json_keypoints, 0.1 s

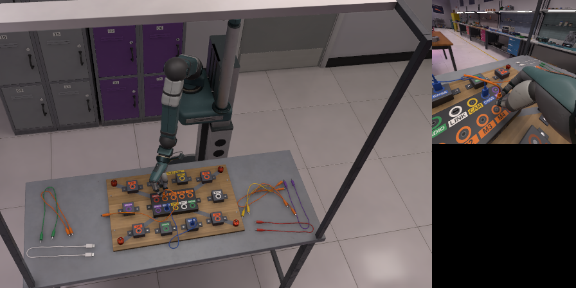R 264 491 82, -22 52 -82, 87 49 8, 0, tips 14 38 125, 15 60 126, 6 45 65. Base. Camera 459 1627 1846, -22 -60 -77, -97 22 10
{"arm": {"points": [289.6, 428.3, 180.7, 254.9, 486.3, 81.0, 272.3, 496.0, 82.6], "thumb": [14.3, 38.3, 124.5], "index": [15.5, 59.6, 126.1], "middle": [6.2, 44.5, 65.0]}, "base": [0.0, 0.0, 0.000]}

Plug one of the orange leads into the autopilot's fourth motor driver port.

{"arm": {"points": [292.1, 431.8, 176.9, 250.2, 483.9, 76.8, 268.1, 492.9, 76.0], "thumb": [15.4, 46.9, 121.8], "index": [16.6, 50.7, 123.4], "middle": [6.2, 44.6, 65.2]}}
